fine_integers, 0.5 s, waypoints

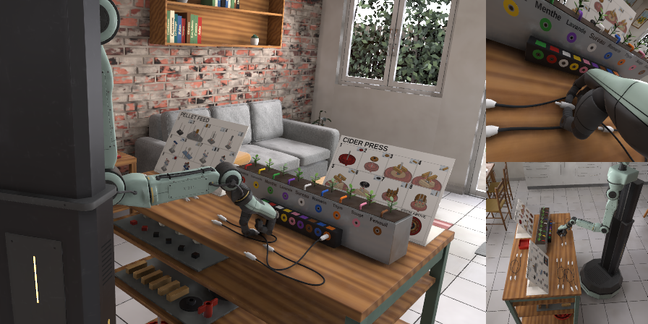R 389 -374 846, 11 6 -99, 53 -85 0, 0, tips 21 43 128, 27 68 130, 8 53 80, -13 50 71. Base. Camera -909 -567 1468, 94 18 -28, 20 -98 5
38874,-37368,84642,-29832,-8591,-1911,0,2082,4325,12766,2657,6813,12955,816,5265,7953,-1348,4953,7130,0,0,0

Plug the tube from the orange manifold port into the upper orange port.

38795,-38257,87075,-29975,-7802,-1993,0,2507,6110,11843,2764,5155,12005,817,5366,7557,-1349,5077,6758,2,0,2
